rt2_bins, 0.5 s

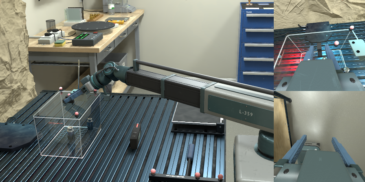R 793 -169 94, 0 0 -100, 0 -100 0, 80. L 425 981 205, 0 85 -53, 100 0 0, 34. Camera -1067 350 821, 91 20 -35, 21 -98 -4

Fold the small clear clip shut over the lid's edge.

0 128 128 128 128 128 128 0 106 93 147 151 127 93 157
